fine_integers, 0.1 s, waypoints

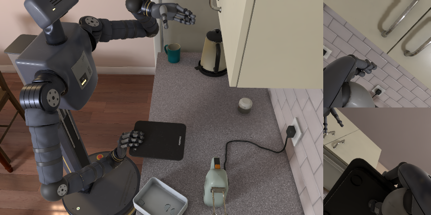R 389 -140 104, 94 9 32, -32 3 95, 9, tips 14 38 124, 20 63 125, 4 60 125, -13 58 121, -27 59 109. L 497 149 486, 61 -77 -19, -79 -61 -5, 96, tips 15 12 123, 21 -106 124, 4 -106 125, -13 -107 122, -28 -104 102. Camera 641 -809 1014, -16 68 -72, 98 20 -4
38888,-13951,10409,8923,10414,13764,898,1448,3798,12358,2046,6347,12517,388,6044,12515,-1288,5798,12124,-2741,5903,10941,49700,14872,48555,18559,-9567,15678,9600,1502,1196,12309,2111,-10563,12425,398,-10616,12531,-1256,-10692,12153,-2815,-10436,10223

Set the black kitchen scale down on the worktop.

37786,-9237,10427,8170,10704,13575,0,1342,5901,11459,2105,5055,12022,395,5371,12160,-1238,5481,12010,-2743,5912,10863,49637,14832,48498,18551,-9571,15685,9600,1501,1195,12309,2111,-10563,12425,398,-10616,12531,-1257,-10692,12153,-2816,-10435,10223
